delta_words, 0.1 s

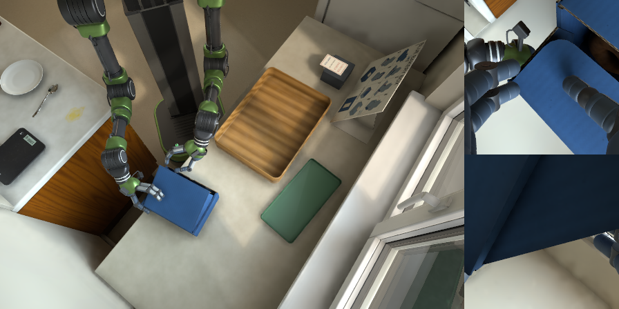R -357 1214 271, 75 37 -54, 61 -71 35, 96, tips 0 -57 145, 12 56 147, -12 56 146. L -277 1167 419, -83 38 -42, 56 65 -51, 38, tips 0 28 145, 12 -27 147, -12 -27 146. Base. Camera 2120, -3 93 37, 100 3 0

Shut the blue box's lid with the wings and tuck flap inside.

R right 1 down 5 away 8 tipnear 6 ccw 2 tipleft 4 close 1t500500500i500501499m500500500 L right 3 down 21 away 5 cw 1 open 5t500504501i500500500m500500500 B500500500
